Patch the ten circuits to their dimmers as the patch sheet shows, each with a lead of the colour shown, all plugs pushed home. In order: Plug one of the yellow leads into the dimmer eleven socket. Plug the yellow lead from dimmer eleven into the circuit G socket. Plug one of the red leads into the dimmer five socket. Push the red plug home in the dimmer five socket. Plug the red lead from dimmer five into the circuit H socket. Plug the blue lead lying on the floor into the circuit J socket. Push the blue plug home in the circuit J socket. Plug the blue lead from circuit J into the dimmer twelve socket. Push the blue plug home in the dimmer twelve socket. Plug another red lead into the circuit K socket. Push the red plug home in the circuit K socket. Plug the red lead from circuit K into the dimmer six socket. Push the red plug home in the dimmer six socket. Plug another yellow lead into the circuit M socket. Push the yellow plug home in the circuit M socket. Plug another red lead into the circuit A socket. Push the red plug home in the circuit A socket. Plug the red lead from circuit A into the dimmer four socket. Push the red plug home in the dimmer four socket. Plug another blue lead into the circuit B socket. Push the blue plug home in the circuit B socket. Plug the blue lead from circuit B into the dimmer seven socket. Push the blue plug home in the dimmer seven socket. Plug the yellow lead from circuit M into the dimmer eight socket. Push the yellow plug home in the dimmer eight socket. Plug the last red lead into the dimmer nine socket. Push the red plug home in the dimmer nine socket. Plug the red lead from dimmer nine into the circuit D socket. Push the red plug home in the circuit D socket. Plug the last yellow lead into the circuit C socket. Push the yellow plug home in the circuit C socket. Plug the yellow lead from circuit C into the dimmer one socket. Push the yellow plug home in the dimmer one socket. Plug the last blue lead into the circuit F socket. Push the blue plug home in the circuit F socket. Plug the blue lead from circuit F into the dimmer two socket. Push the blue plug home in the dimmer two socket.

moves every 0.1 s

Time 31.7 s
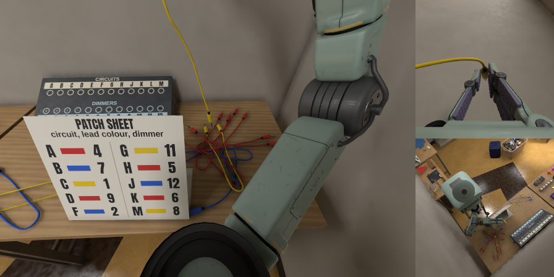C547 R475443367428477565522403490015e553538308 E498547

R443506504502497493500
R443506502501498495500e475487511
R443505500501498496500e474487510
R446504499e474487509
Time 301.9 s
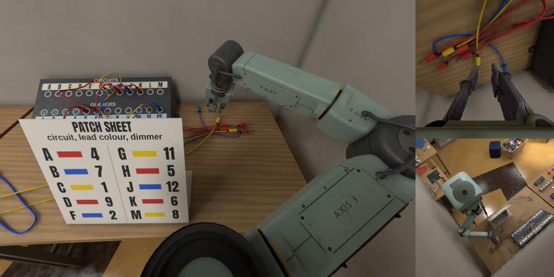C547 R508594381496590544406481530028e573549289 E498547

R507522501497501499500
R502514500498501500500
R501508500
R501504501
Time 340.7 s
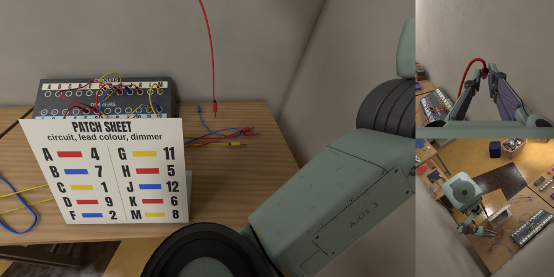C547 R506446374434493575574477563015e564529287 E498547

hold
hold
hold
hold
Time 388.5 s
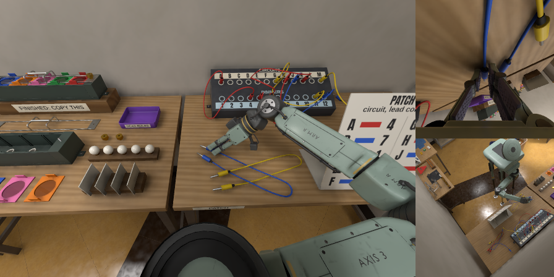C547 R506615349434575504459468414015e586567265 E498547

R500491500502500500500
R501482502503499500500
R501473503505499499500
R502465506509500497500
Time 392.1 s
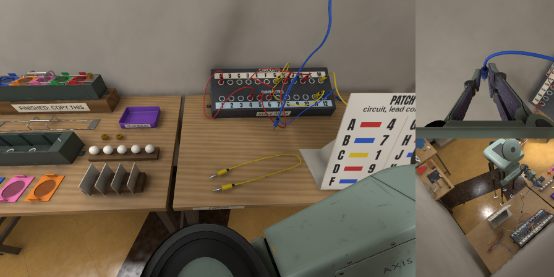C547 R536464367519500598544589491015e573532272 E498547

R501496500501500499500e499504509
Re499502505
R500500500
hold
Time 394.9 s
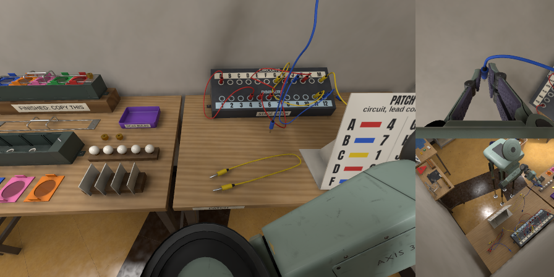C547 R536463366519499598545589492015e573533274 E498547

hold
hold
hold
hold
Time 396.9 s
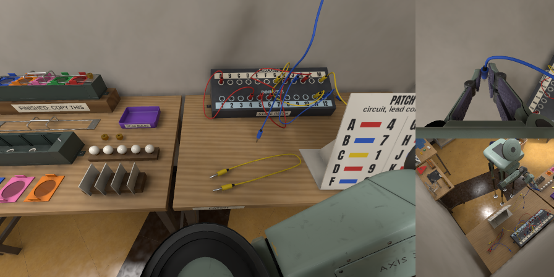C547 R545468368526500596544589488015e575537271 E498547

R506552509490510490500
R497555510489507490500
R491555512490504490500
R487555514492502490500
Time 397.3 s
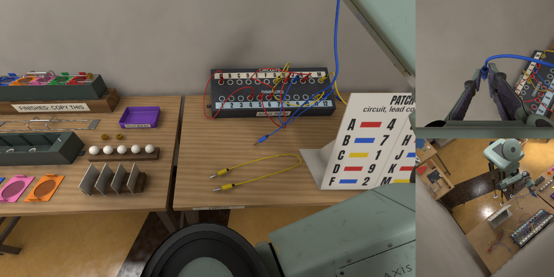C547 R547494373540509591556577467015e578540269 E498547

R483553516493501490500
R481553517493500489500e500504506
R480551519494499487500e499502508
R480549521494498486500e497501512
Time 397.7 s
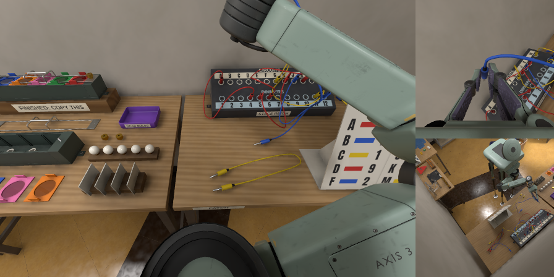C547 R539517380543510590568562460015e578543272 E498547

R481547524493497486500e495501516
R481546526493497485500e492499519
R482544527493498484500e490496522
R483544528492498484500e488496525
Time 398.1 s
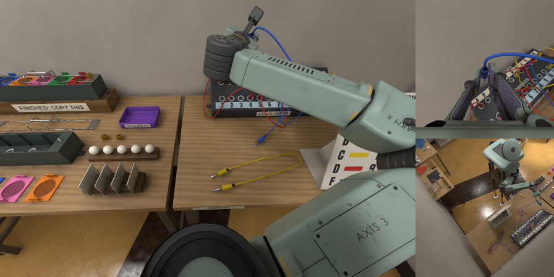C547 R531538392542510590581540457015e575542280 E498547

R486541529491497488500e489501524
R489538528492496492500e491505521
R493532524493496497500
R496526519495496501500
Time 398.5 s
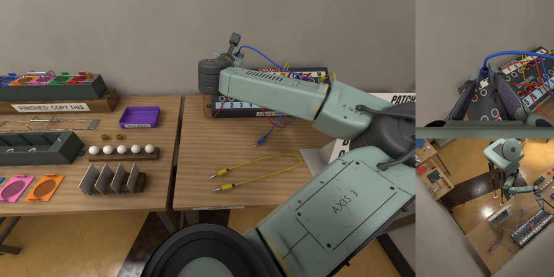C547 R526553403540514590587524458015e571544290 E498547

R499519512497497502500
R500512507498499501500
R499506503
R499503502
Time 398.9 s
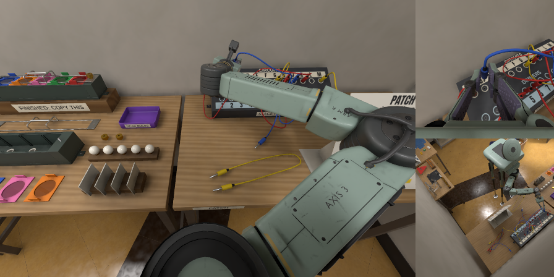C547 R525561408537519591588524459015e571547293 E498547

hold
hold
hold
hold
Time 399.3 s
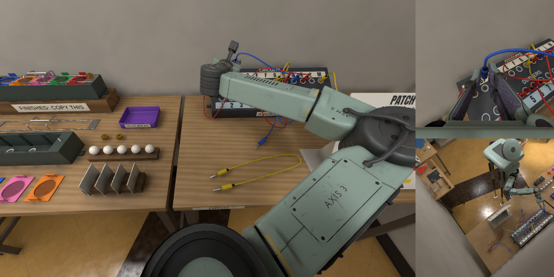C547 R525561408537519591588524459015e571548293 E498547

hold
hold
hold
hold
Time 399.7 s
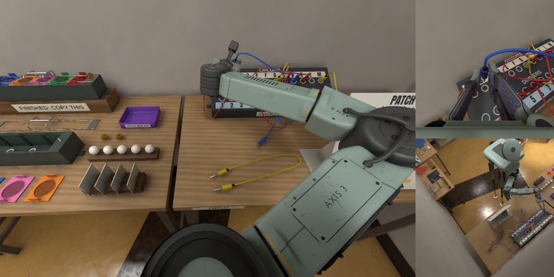C547 R525561408537519591588524459015e571547293 E498547

hold
hold
R501503502
R501507504
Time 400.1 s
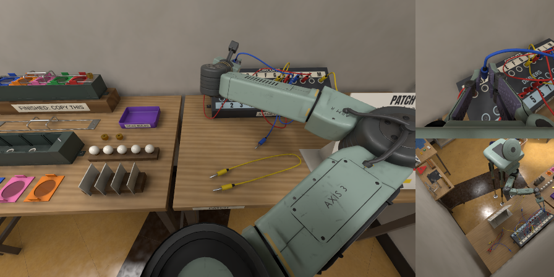C547 R526562408537519591588524459015e571548293 E498547

R501512507
R500516510e498507507
R500520511e498508508
R500521512
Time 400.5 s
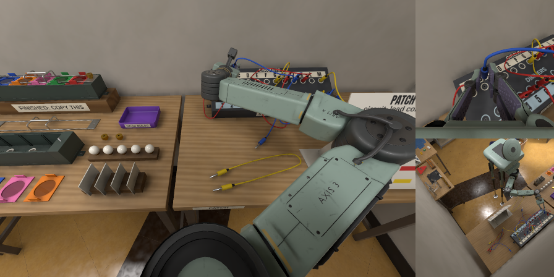C547 R526568412537519591588524459015e570551296 E498547

R500521513
R499520511
R500516509
R500512507
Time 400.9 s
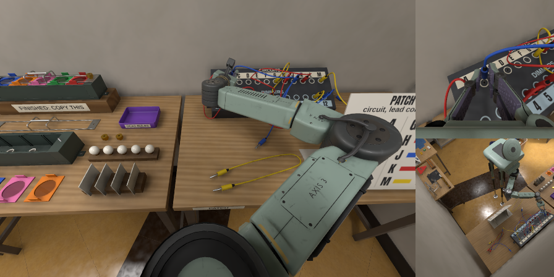C547 R526577417537519591588524459015e569557300 E498547

R500510505
R500509505
R500510505e497502504
R500512506
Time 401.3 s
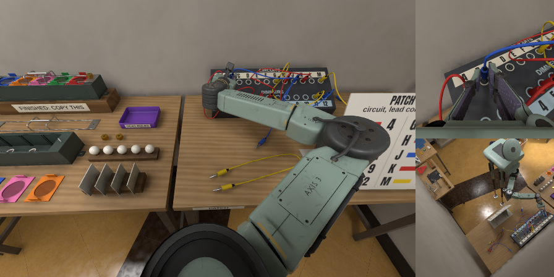C547 R526581420537519591588524459015e568559302 E498547

R500513507
R500515507e497503505
R501513506e497497503
hold
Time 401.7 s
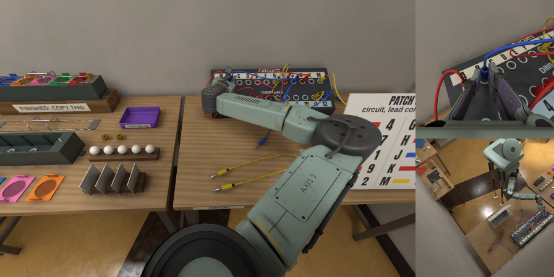C547 R526584422538517591588524459015e567560304 E498547

hold
hold
R501506502
R500503501
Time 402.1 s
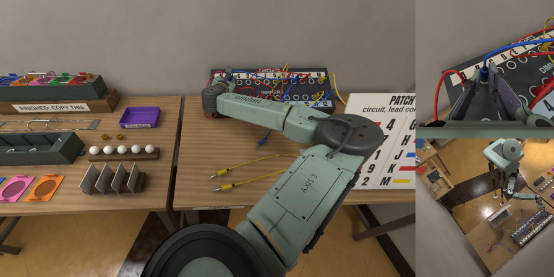C547 R526584421537517591588524459015e567559304 E498547

R500502500
R500501500499500500510
R500501500499500500507
hold
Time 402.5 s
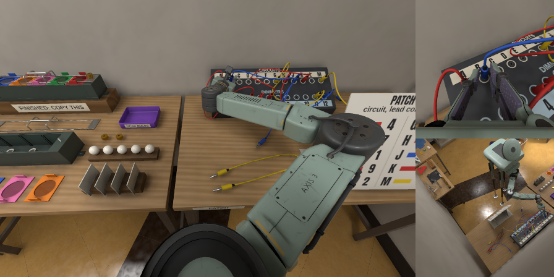C547 R526584421537519591588524459022e567559303 E498547

hold
R501497499
R502490498
R503483498
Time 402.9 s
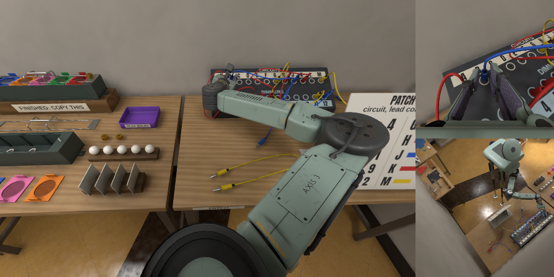C547 R526581421537519591588524459022e567558302 E498547

R503479497e502487493
R503480497e501486493
R502487498
hold
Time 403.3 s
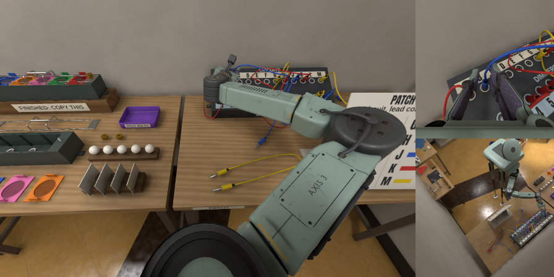C547 R527574420537519591588524459022e568553300 E498547

hold
R501499500500500500488
hold
hold
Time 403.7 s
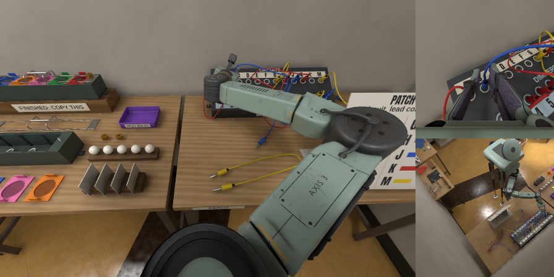C547 R528574420537519591588524459014e568553300 E498547

hold
hold
hold
R499501500
R500503502
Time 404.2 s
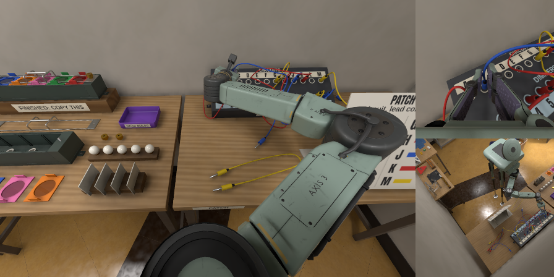C547 R527574420537519591588524459010e568553300 E498547

R500506503
R500510504
R500513506
R500515507
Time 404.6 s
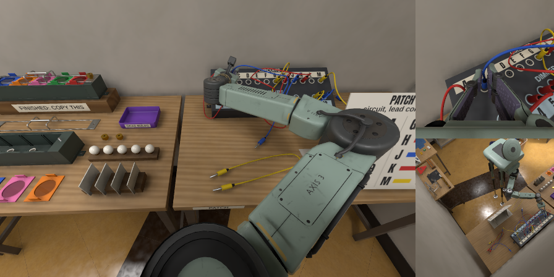C547 R528576421538518591588524459010e567555302 E498547

R501519509
R500522511
R500521512499499501497
R500516508499499501508
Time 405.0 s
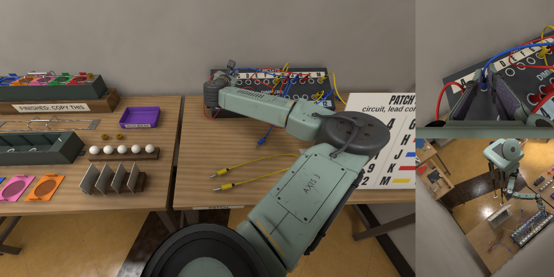C547 R528579423538517591588524459009e567558304 E498547

hold
hold
hold
hold
hold
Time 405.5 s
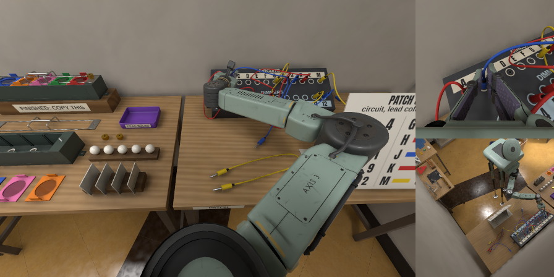C547 R528579423538516591588524459009e567558304 E498547

R500510506e499496500
R500505502e500494498
R500503501
R500501500499499501520
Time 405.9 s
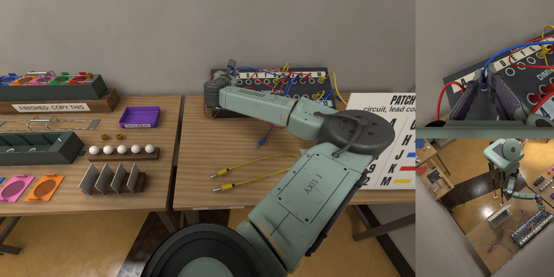C547 R528579422537518591588524459009e567556302 E498547

hold
hold
R500499500
hold
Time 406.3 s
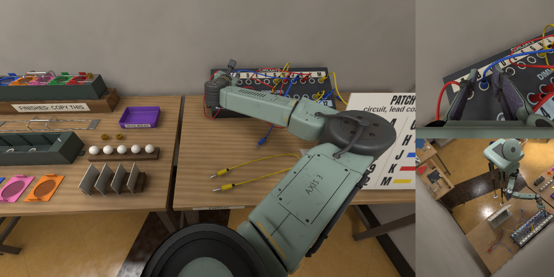C547 R528579422537518591588524460029e568556301 E498547

hold
R500500499
R498499495
R496497489
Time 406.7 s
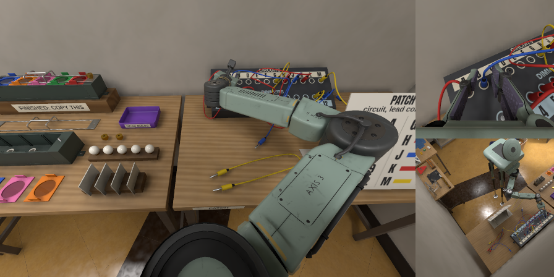C547 R527579420537518591588524460029e568556301 E498547

R494493480
R492489470499501500500e505488488
R492483464494501501500e505477482
R495478462488501502500e503470478
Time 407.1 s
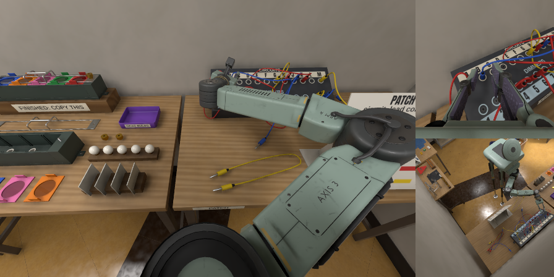C547 R524574409537522590588523458029e570550295 E498547

R499479468481502504500e501474482
R502482475475503506500e499489494
R502486482473503507500e498504507
R503489484473502507500e493502513
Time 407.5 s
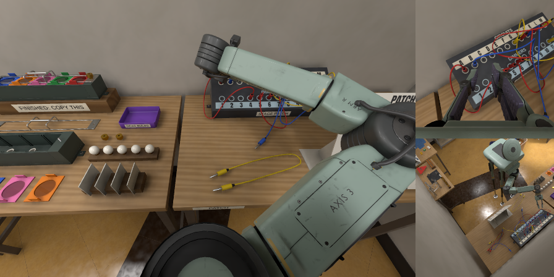C547 R524565396536557574584514448029e570545292 E498547

R503490484473503507500e488492513
R504490485473503508500
R504491485474504510500
R506492485475504511500e484485511
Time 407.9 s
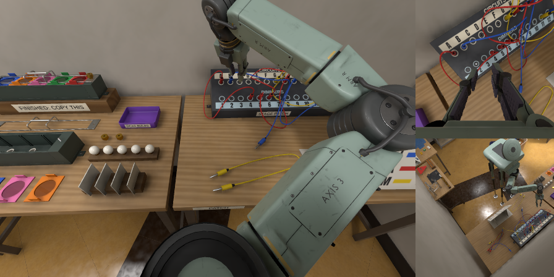C547 R526561390530582548581504441029e565541297 E498547

R507491484476504513500e485487510
R508491484477504514500
R509493484478504516500
R510495484479504518500
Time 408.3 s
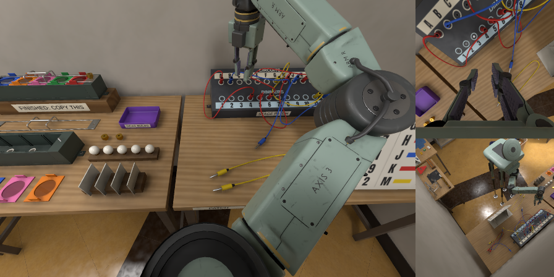C547 R530557382508599511577501436029e559537302 E498547

R513498484481504519500e495495502
R516501484482504519500e496484493
R521504483483503520500e497483491
R526510482484502520500e498484490
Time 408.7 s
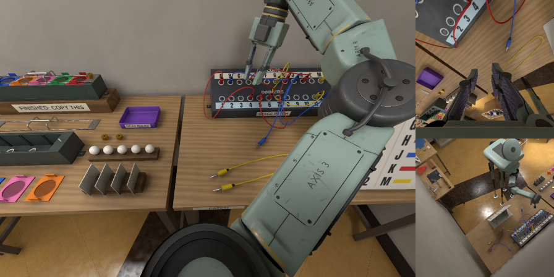C547 R538558375478596484572506431029e557533301 E498547

R532523483486502513500e497487492
R537534484487501504500e496491498
R536543488488500494500e499502502
R532548491491501488500e505509503
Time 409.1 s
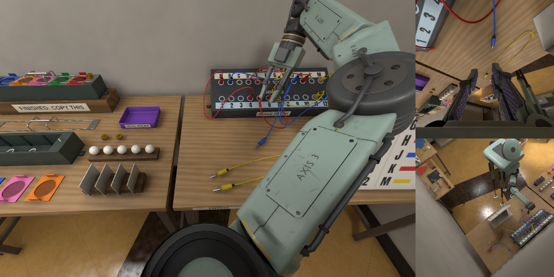C547 R551571369473591469571497430029e556530299 E498547

R526552493493501489500e508513501
R518548496496501492500
R511542498498501495500
R506533499
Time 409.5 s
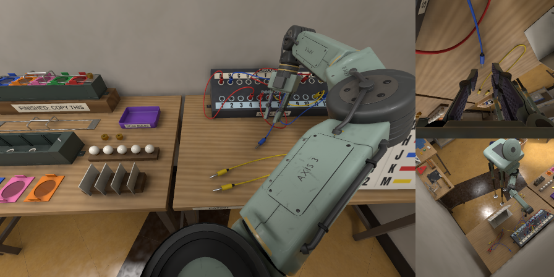C547 R560594366483591462569483429029e560536300 E498547

R503523499
R501515500
R500508500
R500504500
